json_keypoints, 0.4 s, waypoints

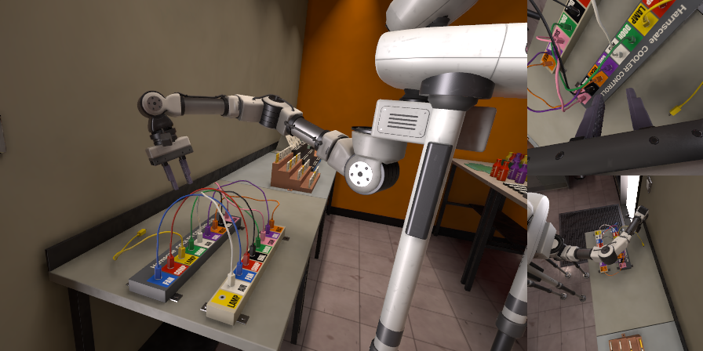R 703 203 194, -29 -19 -94, 34 90 -29, 32. Base. Camera 120 732 449, 49 -83 -27, -84 -53 8
{"arm": {"points": [738.1, 226.4, 307.0, 694.6, 180.1, 201.9, 712.3, 226.6, 186.9]}, "base": [0.0, 0.0, 0.000]}

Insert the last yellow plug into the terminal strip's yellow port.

{"arm": {"points": [769.9, 213.6, 329.8, 741.5, 149.8, 228.8, 768.5, 189.7, 209.3]}, "base": [-0.1, 0.1, 0.000]}
